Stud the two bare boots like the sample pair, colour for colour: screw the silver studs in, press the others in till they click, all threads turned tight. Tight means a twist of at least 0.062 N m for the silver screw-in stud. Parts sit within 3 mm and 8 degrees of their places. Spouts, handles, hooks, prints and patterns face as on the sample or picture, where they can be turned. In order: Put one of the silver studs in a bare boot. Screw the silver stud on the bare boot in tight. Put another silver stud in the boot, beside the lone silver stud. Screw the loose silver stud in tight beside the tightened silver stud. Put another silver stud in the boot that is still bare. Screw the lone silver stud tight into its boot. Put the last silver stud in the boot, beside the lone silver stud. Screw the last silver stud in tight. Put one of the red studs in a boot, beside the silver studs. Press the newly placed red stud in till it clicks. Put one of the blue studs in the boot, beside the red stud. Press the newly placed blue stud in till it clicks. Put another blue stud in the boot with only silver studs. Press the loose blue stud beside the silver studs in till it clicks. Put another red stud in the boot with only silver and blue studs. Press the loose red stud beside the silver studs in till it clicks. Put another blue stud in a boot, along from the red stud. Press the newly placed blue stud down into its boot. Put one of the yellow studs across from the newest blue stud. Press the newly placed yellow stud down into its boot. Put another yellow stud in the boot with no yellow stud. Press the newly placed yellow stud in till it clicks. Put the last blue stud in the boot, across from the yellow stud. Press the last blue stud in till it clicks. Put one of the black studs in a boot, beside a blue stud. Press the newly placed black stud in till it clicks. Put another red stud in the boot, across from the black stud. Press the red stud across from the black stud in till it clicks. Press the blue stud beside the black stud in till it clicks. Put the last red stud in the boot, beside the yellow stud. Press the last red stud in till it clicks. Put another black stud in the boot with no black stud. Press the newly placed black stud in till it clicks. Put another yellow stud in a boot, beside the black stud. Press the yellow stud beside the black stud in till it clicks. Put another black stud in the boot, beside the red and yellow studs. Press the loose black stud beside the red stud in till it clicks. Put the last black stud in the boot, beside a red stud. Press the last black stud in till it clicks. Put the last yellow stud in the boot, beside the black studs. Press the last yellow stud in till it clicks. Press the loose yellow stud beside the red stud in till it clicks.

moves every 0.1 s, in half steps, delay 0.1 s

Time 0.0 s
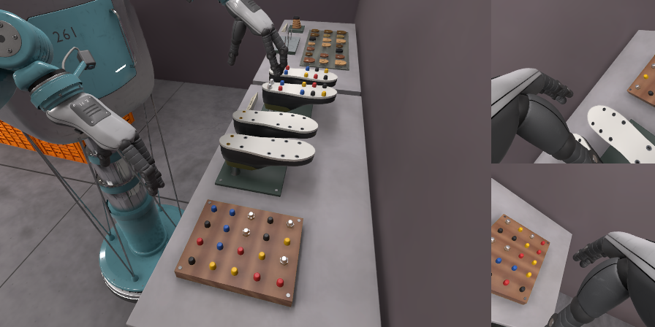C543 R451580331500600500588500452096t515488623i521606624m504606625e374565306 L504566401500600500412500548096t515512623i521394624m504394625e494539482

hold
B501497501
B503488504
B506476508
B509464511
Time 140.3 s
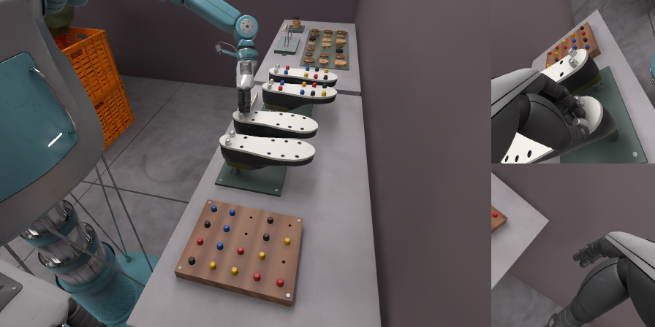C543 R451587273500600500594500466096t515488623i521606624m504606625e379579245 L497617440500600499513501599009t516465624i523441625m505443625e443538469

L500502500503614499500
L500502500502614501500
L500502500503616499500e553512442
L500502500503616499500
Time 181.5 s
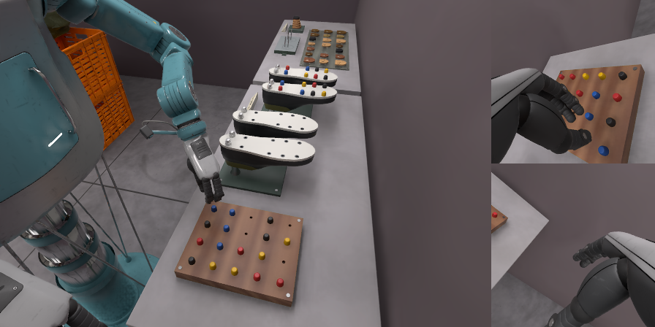C543 R451587273500600500594500466096t515488623i521606624m504606625e379580245 L475625354499600500439499580022t515471625i524435626m506435625e445574445

L481562429499492497500
L486556454498496499500
L493548476
L497538489
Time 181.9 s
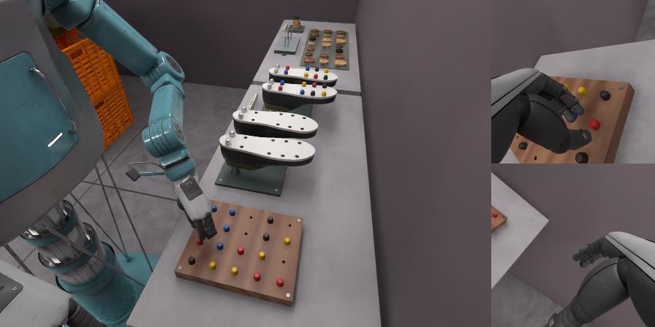C543 R451587273500600500594500466096t515488623i521606624m504606625e379580245 L471637339500600500434500575022t515471625i524435626m506435625e441585429

L499528497
L500514500
hold
hold
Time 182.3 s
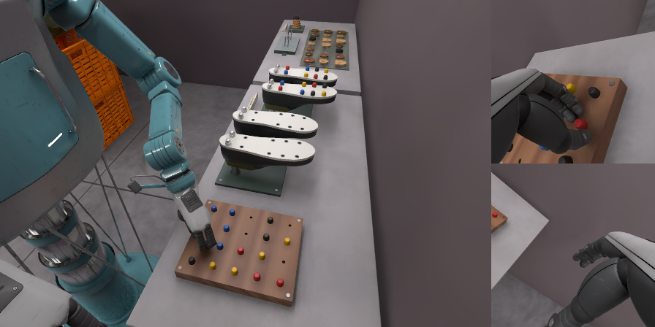C543 R451587273500600500594500466096t515488623i521606624m504606625e379580245 L471643338500600500434500575022t515471625i524435626m506435625e439587427

hold
Lt500498500i500502500m500501500
Lt500494500i500506500m500505500
hold
L499502502t500494500i500506500m500505500
Lt500495500i500506500m500505500
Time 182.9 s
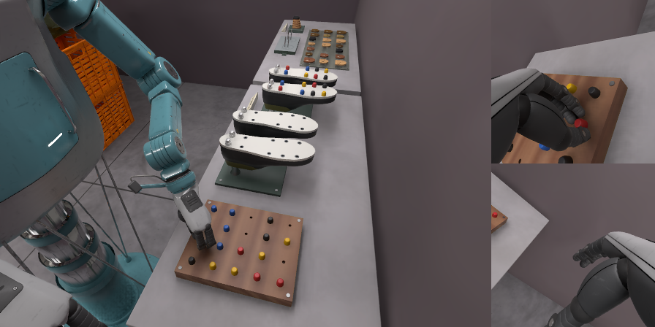C543 R451587273500600500594500466096t515488623i521606624m504606625e379580245 L471643338500600500434500575012t515466625i524440626m506439625e439587428

Lt500499500i500502500m500505500
L502502501t500497499i500502499m500501499
Lt500492497i499503498m500502498
Lt500491497i499504498
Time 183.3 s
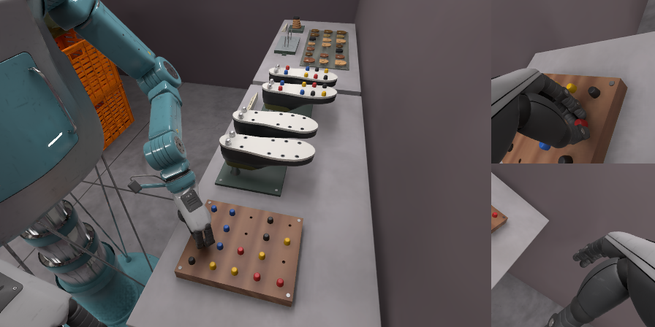C543 R451587273500600500594500466096t515488623i521606624m504606625e379580245 L471643338500600500434500575009t515466625i524442626m506442626e439587428

Li499504499m500503499
hold
hold
Lt501493498
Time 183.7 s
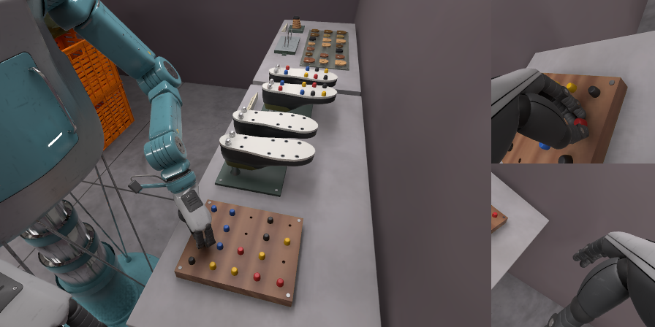C543 R451587273500600500594500466096t515488623i521606624m504606625e379580245 L471643338500600500434500575008t515464624i524442626m507441625e439587428

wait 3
L500500500
L500494500
L500486500
L502470505
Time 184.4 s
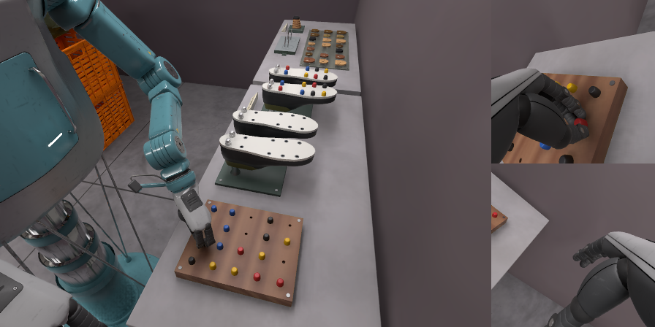C543 R451587273500600500594500466096t515488623i521606624m504606625e379580245 L471642338500600500434500575008t515464624i524442626m507441625e439587428

L506456514e517482518
L516442534500496500500e521472534
L524434556500490500500e518466551
L532434572500484500500e513460561
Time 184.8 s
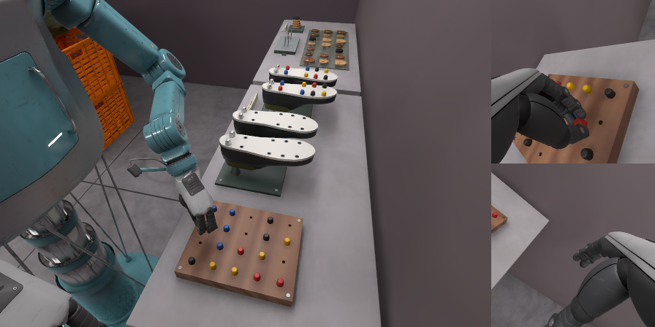C543 R451587273500600500594500466096t515488623i521606624m504606625e379580245 L473632343500600500433500574008t515464624i524442626m507441625e442583432

L536438581500482500500
L538442586502480501500
L537448588502478501500
L539452589500478500500
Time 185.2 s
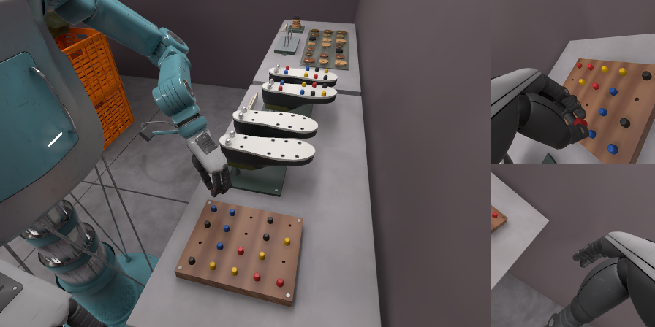C543 R451587273500600500594500466096t515488623i521606624m504606625e379580245 L481619361500600500423500564008t515464624i524442626m507441625e444574446

L540456591500478500500
L540462594500476500500
L542468595500476500500
L540482587502478501500
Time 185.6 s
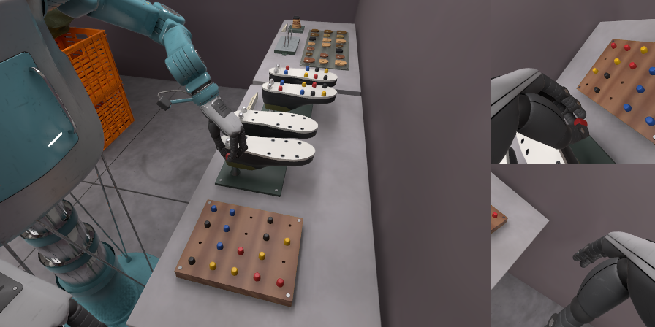C543 R451587273500600500594500466096t515488623i521606624m504606625e379580245 L490610383500600500413501549008t515464624i524442626m507441625e440558463

L535496578502480501500
L524510556500482500500
L514518533500484500500
L507516513500490500500
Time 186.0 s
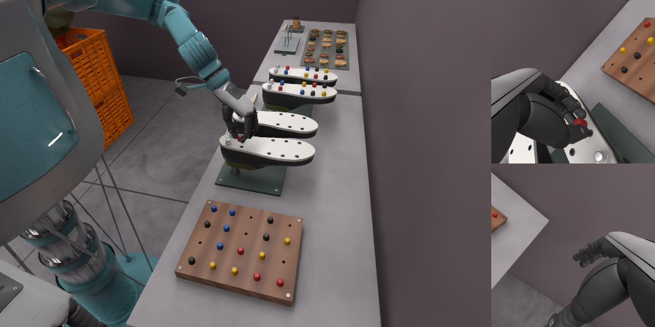C543 R451587273500600500594500466096t515488623i521606624m504606625e379580245 L495611395500600500407500537008t515464624i524442626m507441625e438551468

hold
L500502500
hold
hold
L498510499
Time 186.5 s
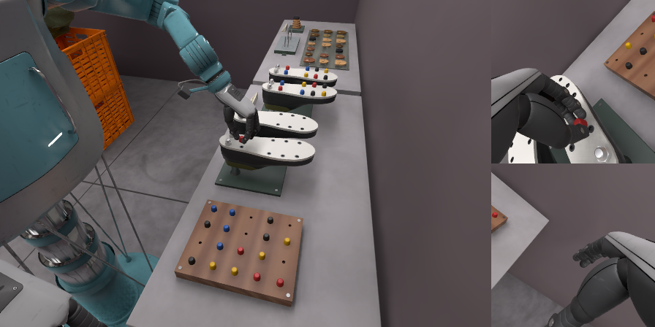C543 R451587273500600500594500466096t515488623i521606624m504606625e379580245 L495612395500600500406500535008t515464624i524442626m507441625e437552468

L497520501
L497520501
L500516500
L500512500
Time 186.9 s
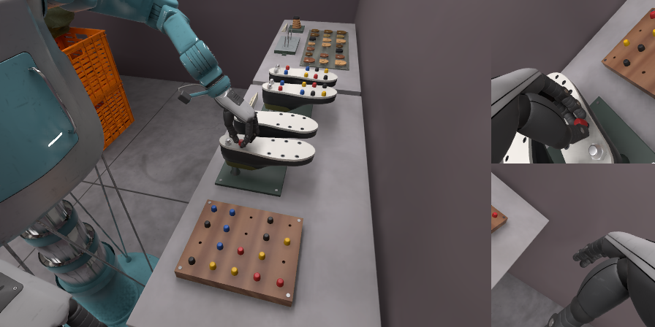C543 R451587273500600500594500466096t515488623i521606624m504606625e379580245 L495615395500600500406500535008t515464624i524442626m507441625e437553467

L500510500
L500506500
hold
hold
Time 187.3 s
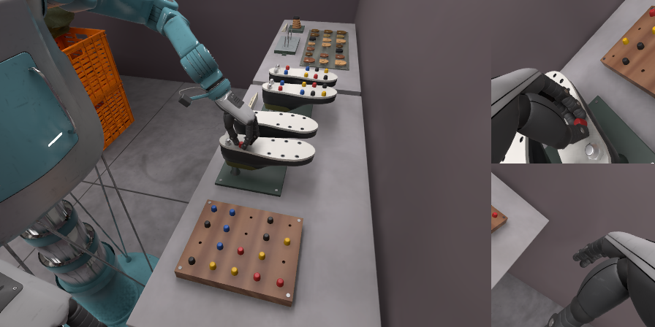C543 R451587273500600500594500466096t515488623i521606624m504606625e379580245 L495617395500600500406500535008t515464624i524442626m507441625e437554467

Lt501497499i500502499m500502499
L500502500t500499500i500500501m500501500
Lt500501500i500499500m500499500
Lt500502500i500498500m500498500
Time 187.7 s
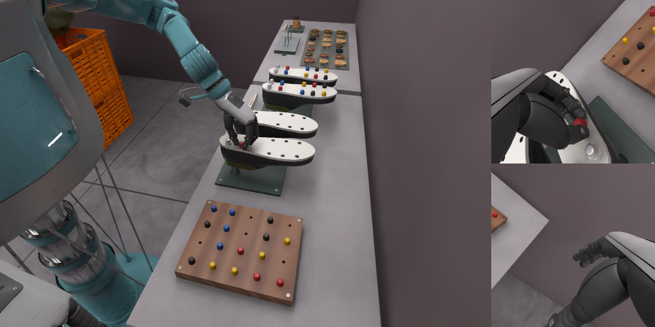C543 R451587273500600500594500466096t515488623i521606624m504606625e379580245 L495617395500600500406500535009t515465625i524442626m507441625e437554467

Lt500502500i500497499m500497500
Lt500503500i500497500m500496500
Lt500505500i500494500m500494500
Lt500506500m500496500
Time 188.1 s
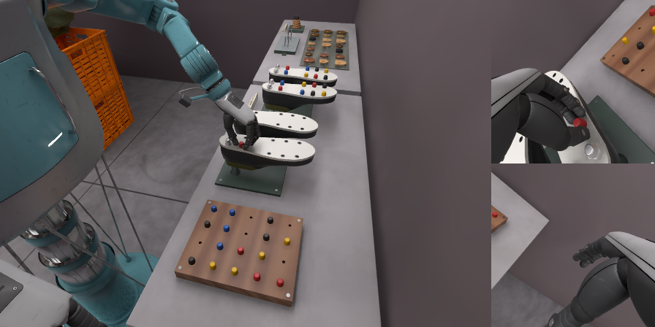C543 R451587273500600500594500466096t515488623i521606624m504606625e379580245 L495617395500600500406500535015t515468625i524439626m507437625e437554467

Lt500505500m500498500
hold
L500494500t500501500
L500482500
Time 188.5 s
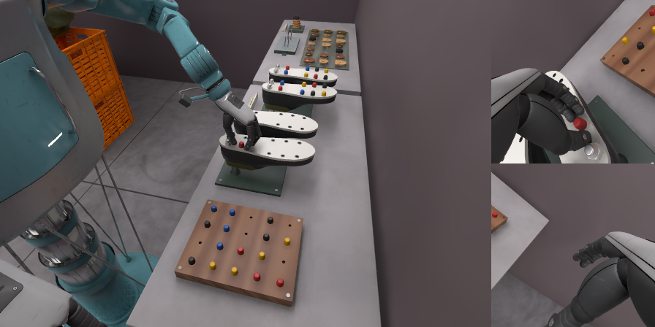C543 R451587273500600500594500466096t515488623i521606624m504606625e379580245 L495617395500600500406500535023t515472624i524434626m507434625e437554467

L505474498
L511476497t500499500
L517486493
L525496491
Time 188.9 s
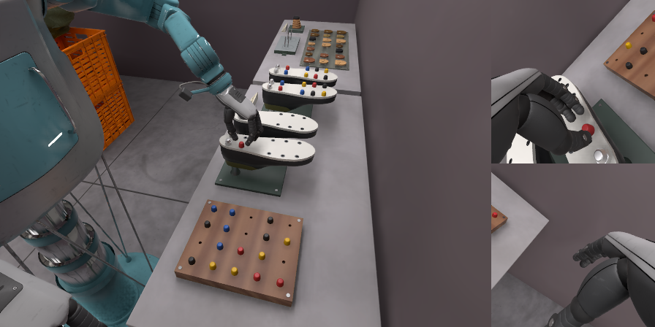C543 R451587273500600500594500466096t515488623i521606624m504606625e379580245 L497612395500600500406500535023t515472624i524434626m507434625e438553467

L522510493
L512520499
L503526504
L498534508
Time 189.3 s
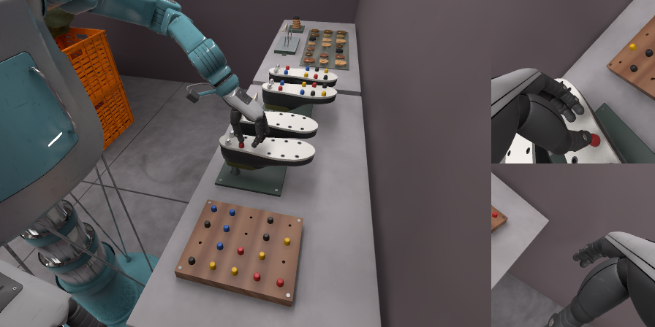C543 R451587273500600500594500466096t515488623i521606624m504606625e379580245 L500613394500600500406500535024t515473624i524434626m507434625e439555465

L500538509
L500536509
hold
Lt498498501
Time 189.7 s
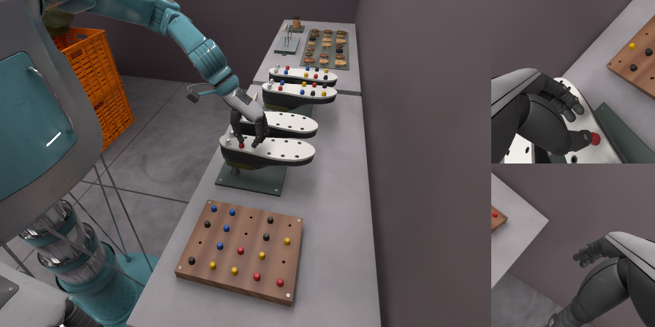C543 R450587273500600500594500466096t515488623i521606624m504606625e379580245 L500614394500600499406500535023t517472624i524434626m507434625e439555465

L499536506
L499532506
L499518502t497499500
L498498495t497499500
L496482482e507500495
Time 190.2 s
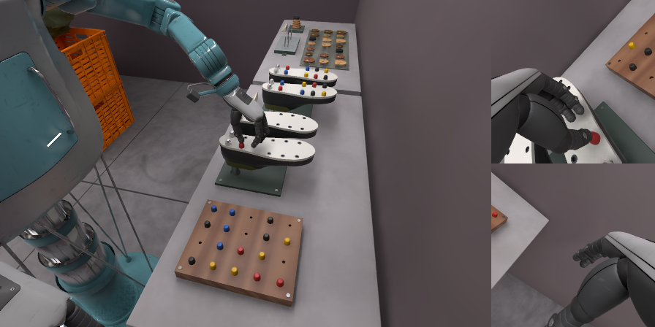C543 R450587273500600500594500466096t515488623i521606624m504606625e379580245 L500614394499600500406499535022t516471624i524434626m507434625e439555465

L490472468e513504489
L480488444499506497500t501501500
L475516423500512500500
L475542416500518500500
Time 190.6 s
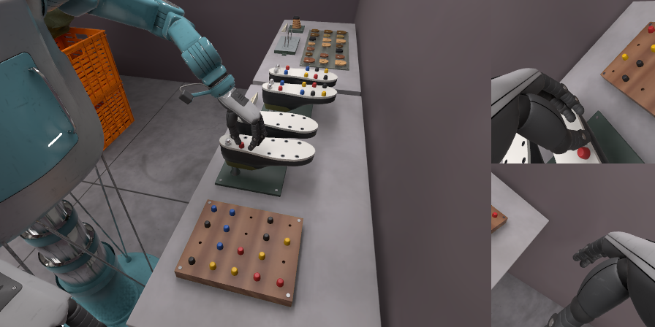C543 R451587273500600500594500466096t515488623i521606624m504606625e379580245 L497612383500600500408500539022t514471624i524434626m507434625e443561459

L474558418500522500500
L474568425500522500500
L478574431500522500500
L480578440498520499500
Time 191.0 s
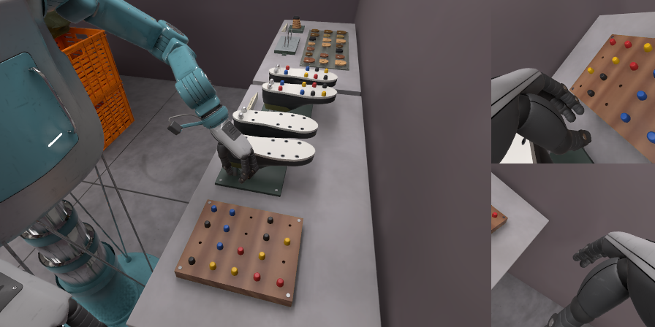C543 R451587273500600500594500466096t515488623i521606624m504606625e379580245 L492623368499600500414499551023t515472624i524434626m507434625e444570450

L483576450498516499500
L489564469500510500500
L494550486
L498538495
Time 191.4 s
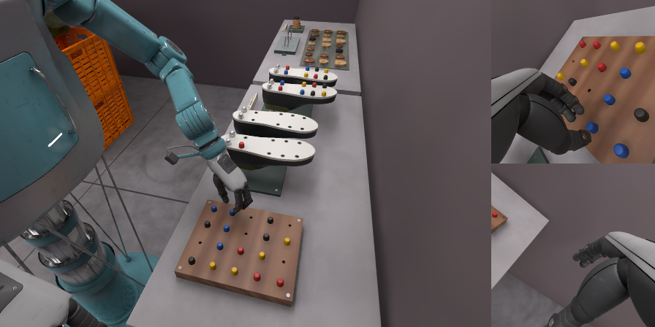C543 R451587273500600500594500466096t515488623i521606624m504606625e379580245 L489639359500600500420499560023t515472624i524434626m507434625e442579440

L499528497
L500516500
hold
hold
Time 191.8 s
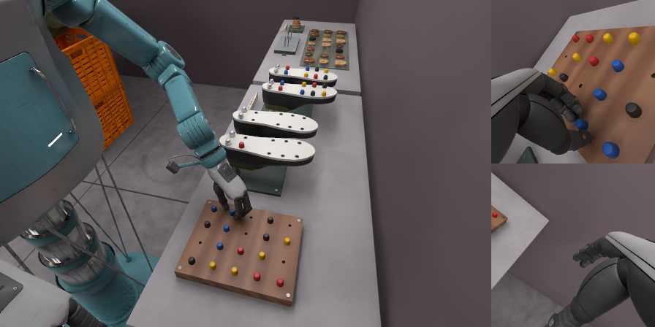C543 R451587273500600500594500466096t515488623i521606624m504606625e379580245 L489643359500600500420500559023t515472624i524434626m507434625e441581439

hold
Lt500495500i500506500m500505500
L500502500
Lt500495500i500507500m500505500
L500502500t500495500i500507500m500505500
Lt500495500i500507500m500505500
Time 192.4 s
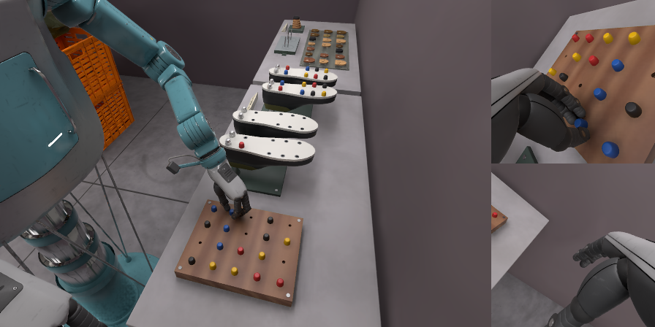C543 R451587273500600500594500466096t515488623i521606624m504606625e379580245 L489643359500600500420500559012t515467625i524441626m507440625e441581439

Lt500500499m500505500
Lt501496499i499503499m500501499
Lt501491497i498504498m499502498
Li499503498
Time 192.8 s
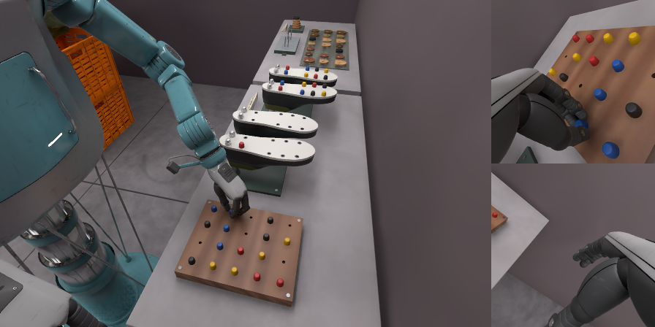C543 R451587273500600500594500466096t515488623i521606624m504606625e379580245 L489643359500600500420500559009t515467625i525444626m507443626e441581439

Lt501491498i499504499m500503499
L500492500i499505498
L499480502
L502462505
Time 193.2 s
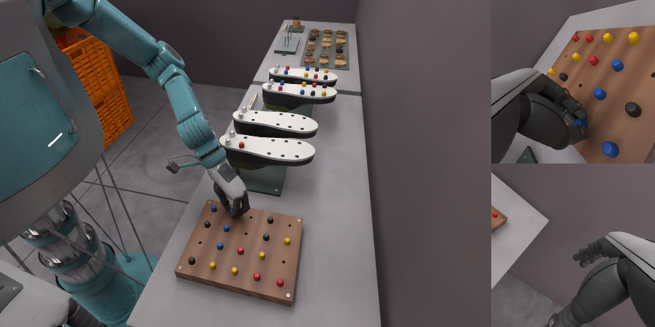C543 R451587273500600500594500466096t515488623i521606624m504606625e379580245 L489643359500600500420500559008t515465625i524444626m507442625e441581439

L504444514e515474524
L508426532500494500500e516462538
L510412549500490500500e512452550
L512412563500486500500
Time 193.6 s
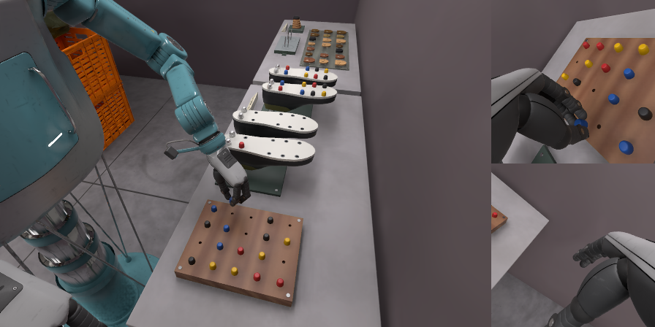C543 R451587273500600500594500466096t515488623i521606624m504606625e379580245 L490632362500600500419500558008t515465625i524444626m507442625e443576444

L515416574500484500500
L517426584500482500500
L519436592500480500500
L520452599502480501500
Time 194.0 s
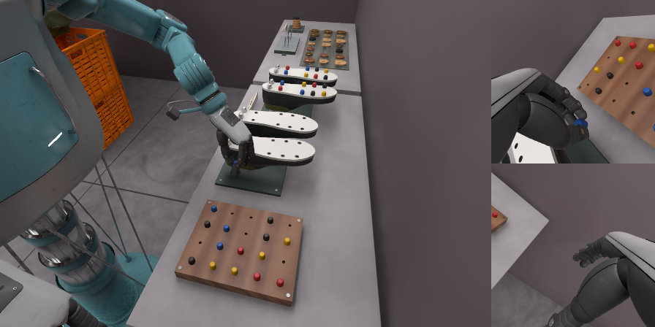C543 R451587273500600500594500466096t515488623i521606624m504606625e379580245 L493614377500600500413501548008t515465625i524444626m507442625e443563457

L521468602502480501500
L518494594500482500500
L517514579500484500500
L511526551500484500500
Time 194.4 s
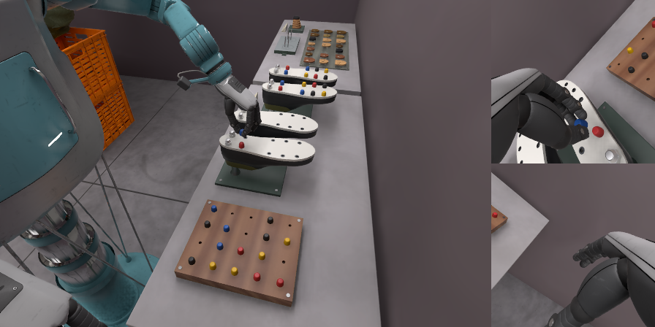C543 R451587273500600500594500466096t515488623i521606624m504606625e379580245 L497608400500600500406500534008t515465625i524444626m507442625e436544471

L506526526500486500500
L502518510
hold
hold
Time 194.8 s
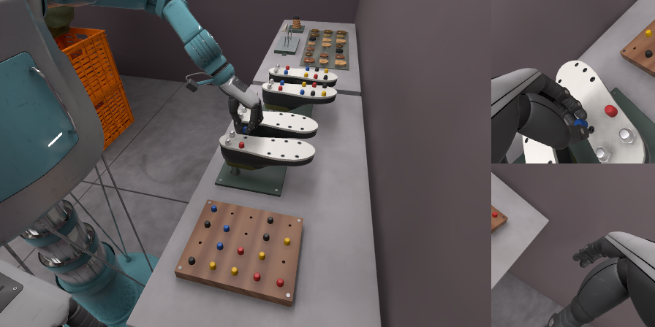C543 R451587273500600500594500466096t515488623i521606624m504606625e379580245 L498612405500600500404500527008t515465625i524444626m507442625e436544472

hold
L501510498
L500518500
L500520500
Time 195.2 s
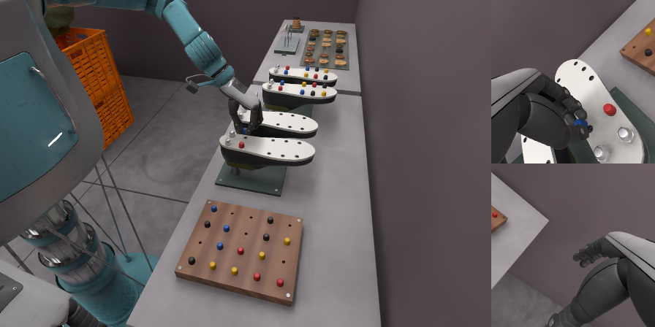C543 R451587273500600500594500466096t515488623i521606624m504606625e379580245 L498613405500600500404500527008t515465625i524444626m507442625e436545471

L500516500
L500512500
L500510500
hold
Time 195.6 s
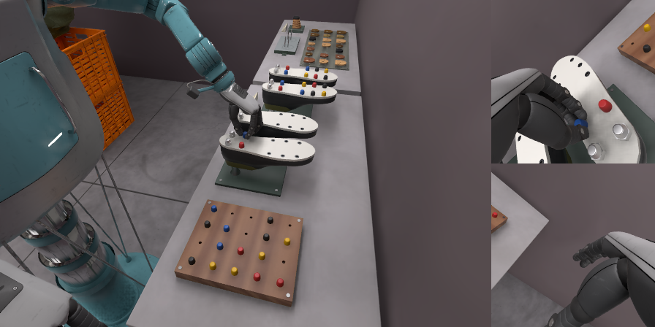C543 R451587273500600500594500466096t515488623i521606624m504606625e379580245 L498616405500600500404500527008t515465625i524444626m507442625e435547471

hold
hold
L500502500t501496499i499502499m500502499
Lt500501500i500501500m500501500
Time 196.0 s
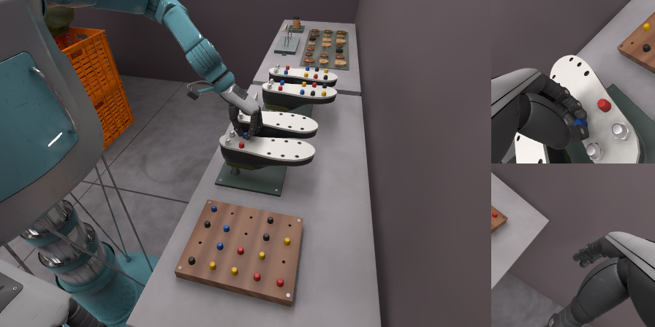C543 R451587273500600500594500466096t515488623i521606624m504606625e379580245 L498617405500600500404500527008t515465625i524444626m507442625e435547471

Li500499500m500499500
Lt500502500i500498500m500498500
Lt500502500i500497500m500497500
Lt500503500i500497500m500497500
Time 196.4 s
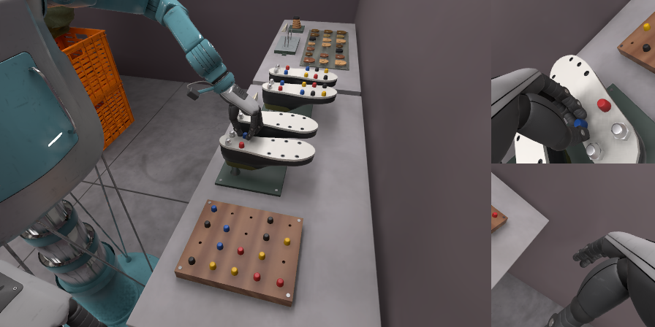C543 R451587273500600500594500466096t515488623i521606624m504606625e379580245 L498617405500600500404500527012t514468625i524441626m507440625e435547471

Lt500505500i500492500m500494500
Lt501504500i500494500
hold
Lt501500500
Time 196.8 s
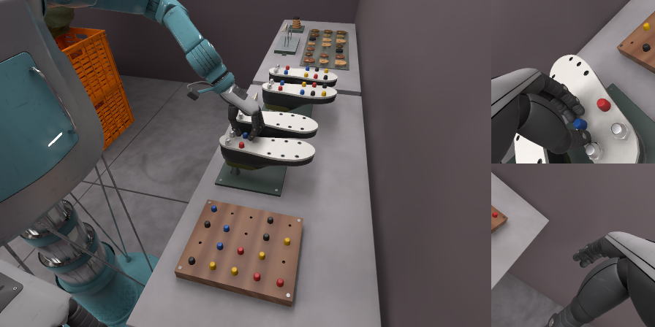C543 R451587273500600500594500466096t515488623i521606624m504606625e379580245 L498617405500600500404500527022t515472625i524435626m507435625e435547471

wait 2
L500494500
L500482500
L504474500
L511476497
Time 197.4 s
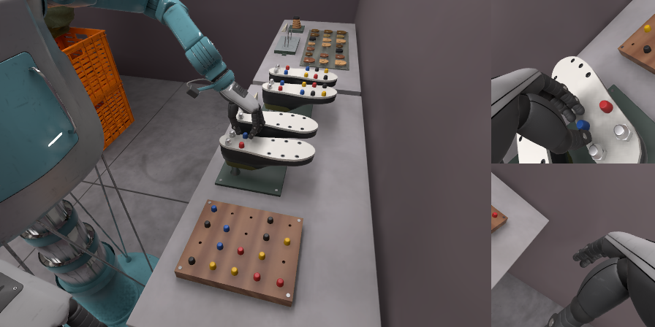C543 R451587273500600500594500466096t515488623i521606624m504606625e379580245 L498614405500600500404500527022t515472625i524435626m507434626e435546471

L519486494
L524498493
L521510495
L511520501
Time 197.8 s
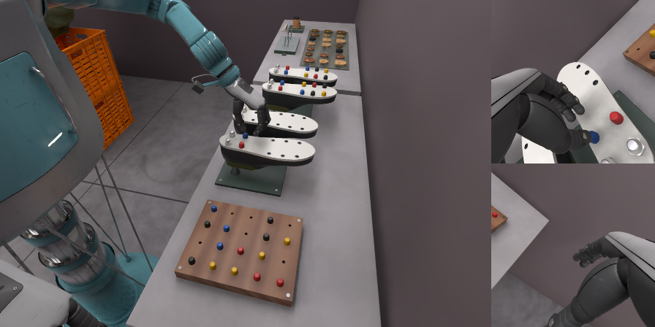C543 R451587273500600500594500466096t515488623i521606624m504606625e379580245 L502612404500600500404500527022t515472625i524435626m507434626e437547470

L503526504
L499534506
L498538508
hold
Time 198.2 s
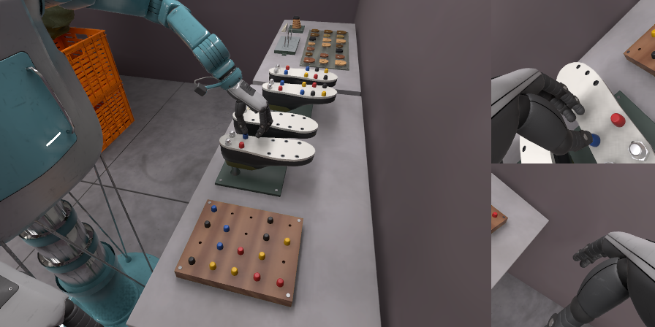C543 R450587273500600500594500466096t515488623i521606624m504606625e379579245 L503614404501600499404501527024t516473625i524435626m507434626e437549469

Lt499498500
L499536506
Lt498498500
L499532506
L499516502
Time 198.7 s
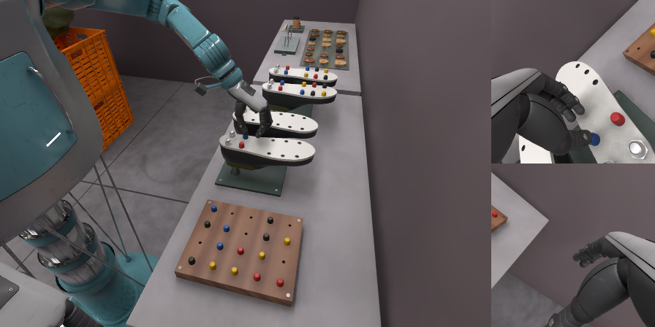C543 R450587273500600500594500466096t515488623i521606624m504606625e379580245 L503614404500600499404500528023t516472624i524435626m507434626e437549469

L499498497t498499500
L492480485
L483466468e508494498
L465472443499506497500t500501500e512514486
